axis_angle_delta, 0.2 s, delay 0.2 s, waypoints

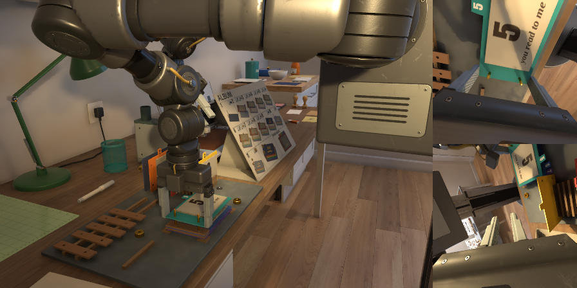R 474 -57 225, -73 20 -65, 65 -5 -76, 25. L 409 149 52, 0 0 -100, -100 -6 0, 99. Base. Camera 9 701 422, 48 -83 -29, -87 -49 -2

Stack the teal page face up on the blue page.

right position: 0.0 0.0 0.0
left position: 0.0 0.0 -0.5; gripper: 8.8
base: 0.0 0.0 0.0
